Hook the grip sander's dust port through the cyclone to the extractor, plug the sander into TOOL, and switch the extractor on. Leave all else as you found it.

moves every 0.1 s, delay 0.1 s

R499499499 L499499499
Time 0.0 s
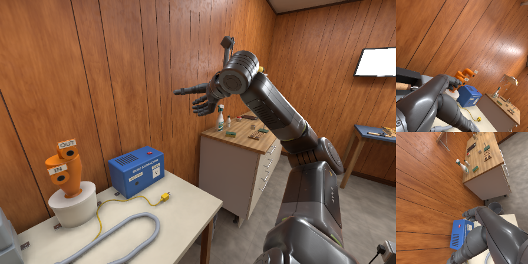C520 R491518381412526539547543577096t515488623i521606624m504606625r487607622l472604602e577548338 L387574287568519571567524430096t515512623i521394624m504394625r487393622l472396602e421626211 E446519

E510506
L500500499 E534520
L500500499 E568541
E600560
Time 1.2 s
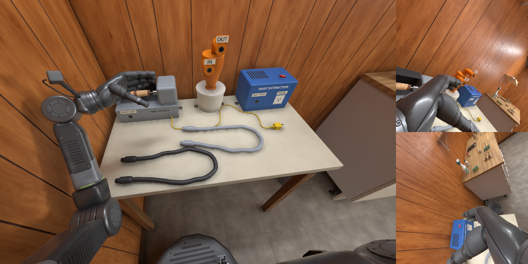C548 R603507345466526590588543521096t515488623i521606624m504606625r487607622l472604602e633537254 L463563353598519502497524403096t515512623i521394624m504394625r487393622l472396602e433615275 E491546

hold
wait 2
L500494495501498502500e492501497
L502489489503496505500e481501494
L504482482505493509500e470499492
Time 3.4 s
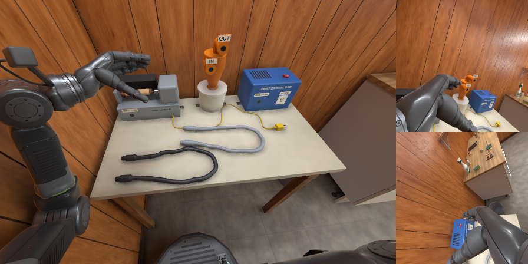C548 R602507345466526590588543520096t515488623i521606624m504606625r487607622l472604602e634536256 L466548338587543525508538408096t515512623i521394624m504394625r487393622l472396602e415609273 E491546

B508451565
B509450567
B508452563
B507460553
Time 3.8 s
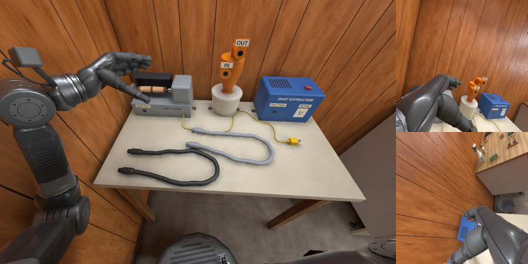C548 R604507345466526590588544520096t515488623i521606624m504606625r487607622l472604602e634537257 L467548339586544525508538408096t515512623i521394624m504394625r487393622l472396602e415609274 E491546

B505471539
B503485522
hold
hold
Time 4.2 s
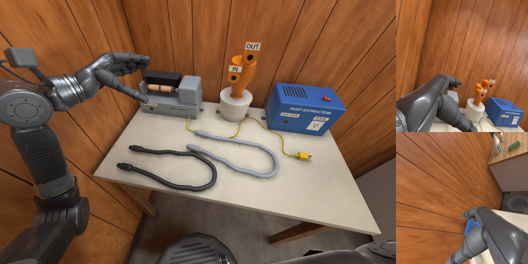C548 R602507345466526590588544520096t515488623i521606624m504606625r487607622l472604602e631536252 L466548338587543525508538408096t515512623i521394624m504394625r487393622l472396602e412609274 E491546

hold
hold
hold
hold
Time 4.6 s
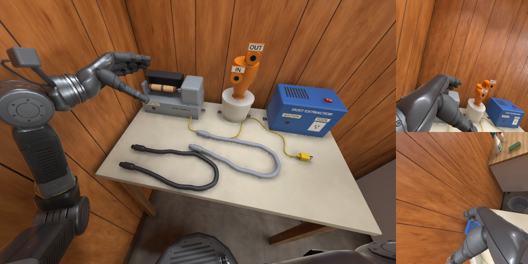C548 R604507345466526590588543520096t515488623i521606624m504606625r487607622l472604602e633537254 L467548339587543525508538408096t515512623i521394624m504394625r487393622l472396602e414609275 E491546

hold
hold
hold
hold
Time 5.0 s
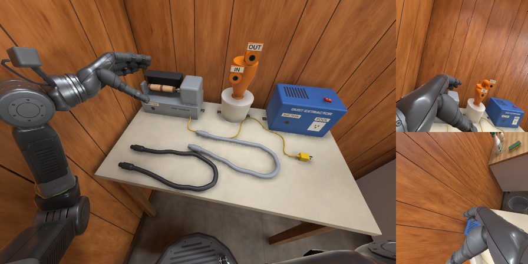C548 R603507345466526590588543520096t515488623i521606624m504606625r487607622l472604602e633537253 L467548339587543525508538408096t515512623i521394624m504394625r487393622l472396602e414609275 E491546

R500498500 L500498500
R500493499e500494497 L500493499e492492497
R499485498e500483494 L499485499e485481494
R498476498e500473491 L498477499e482472493
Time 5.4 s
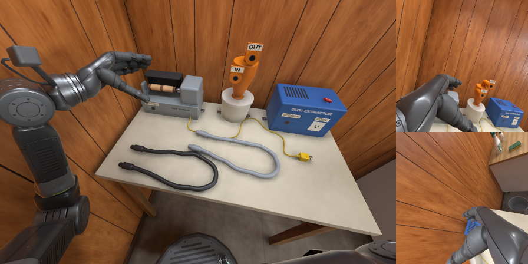C548 R604507345466526590588544520096t515488623i521606624m504606625r487607622l472604602e633535252 L467548339587543525508538408096t515512623i521394624m504394625r487393622l472396602e410607274 E491546

R498472499e499467490 L498473499e484468495
R498473500e499467490 L498473499e487468495
R499476501e499470492 L499476500e489471494
R499477501e500473494 L499479501e490473494
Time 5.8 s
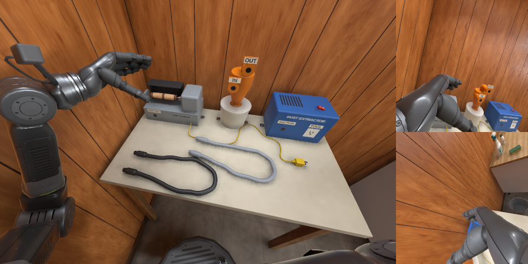C547 R603506348466526590588543520096t515488623i521606624m504606625r487607622l472604602e632531251 L467546341587543525508538408096t515512623i521394624m504394625r487393622l472396602e404603275 E491546

R499479501e500475495 L499480501e490474494
R498483501e501480497 L498483501e490476492
R498490500e502489499 Le491483491
hold
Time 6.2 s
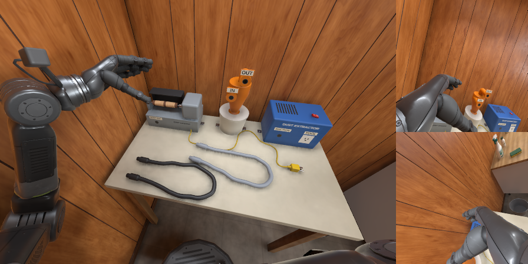C546 R603507350466526590588543521096t515488623i521606624m504606625r487607622l472604602e632532252 L466548343587543525508538408096t515512623i521394624m504394625r487393622l472396602e400603274 E491546

L499500500
R499499500
hold
Rt500501500i500499500m500499500r500499500l500499500
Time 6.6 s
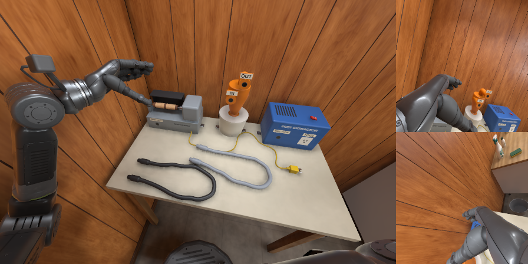C546 R603508350466526590588544520096t515488623i521606624m504606625r487607622l472604602e632533252 L466549343587543525508538408096t515512623i521394624m504394625r487393622l472396602e400604273 E491546

Rt500506501i500494501m500493500r500493500l500495503 L500503497
Rt500511501i500489501m500488500r500488500l500492504 L504510493499499500500
Rt500515501i500486501m500488500r500488500 L508521486498497500500
Rt500513500i500488500m500488500r500488500l501493503 L512529481497496501500
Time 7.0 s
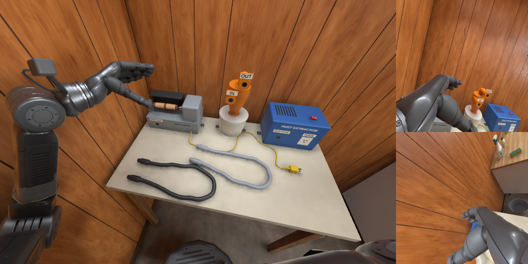C546 R603508350466526590588543520086t515496624i521597625m504597625r488598622l472598605e632532252 L468552342586544526509537407096t515512623i521394624m504394625r487393622l472396602e400607270 E491546

Rt500509500i500493500m500493500r500494500l501494502 L515536477496496501500
Rt501517500i500492500m500494500r500493500l500492503 L516539475496496501500
Rt500503500i500498500m500498500r500498500l500493502 L515539476496496501500
Rt500506500i500497500m500498500r500496500 L514535478496496500500
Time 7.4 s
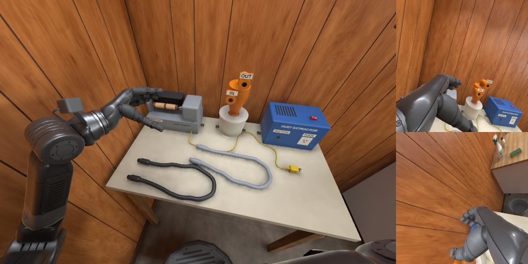C546 R603508350466526590588544520059t516512625i521585626m504588625r488588622l472590609e632532252 L474568332584546529514532406096t515512623i521394624m504394625r487393622l472396602e404618258 E491546

Rt499495500m500497500 L512529482496497500500
Ri500499500 L508520488
L503510494499500501500
L500504498
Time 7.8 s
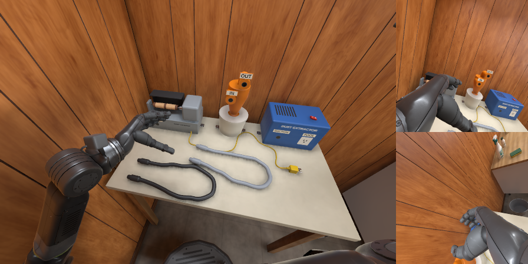C546 R603508350466526590588544520060t515510625i521584626m504585625r488585622l473587609e632532252 L478579326583547530518528406096t515512623i521394624m504394625r487393622l472396602e408623249 E491546

hold
R498499501
hold
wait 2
R497498501 L498499501
